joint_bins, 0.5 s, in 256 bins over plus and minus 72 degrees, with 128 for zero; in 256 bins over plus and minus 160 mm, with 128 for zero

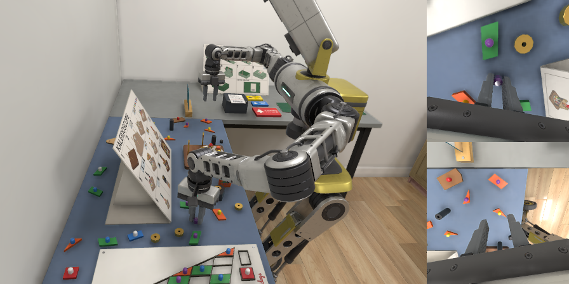R joints 112 98 -108 123 -90 95 -77, 301 -414 152, 0 0 -100, -97 -22 0, 35. L joints 90 50 -114 110 -99 68 -58, 400 217 17, 0 1 -100, 87 -50 0, 16. Torso joints 374. Base. Camera 489 899 675, -15 -86 -49, -99 12 9

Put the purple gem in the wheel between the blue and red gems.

128 128 128 128 128 128 128 82 136 130 133 133 135 137 128 29 128 128 128 128
